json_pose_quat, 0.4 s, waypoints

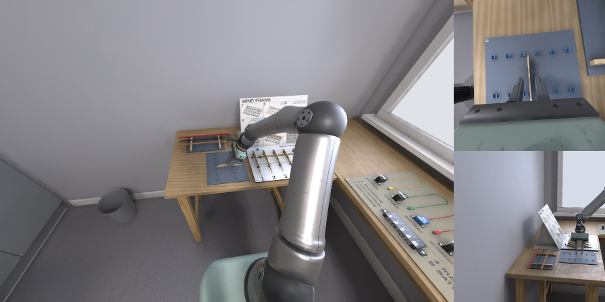R 564 59 886, 0 49 -87, 100 0 0, 24. Base. Camera 14 140 1501, 72 -9 -69, -12 -99 0
{"arm": {"position": [0.564, 0.059, 0.886], "rotation": [0.177, -0.685, -0.684, -0.179], "gripper": 0.024}, "base": [0.000, 0.000, 0.000]}

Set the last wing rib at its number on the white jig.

{"arm": {"position": [0.565, 0.062, 0.874], "rotation": [0.176, -0.685, -0.684, -0.179]}}
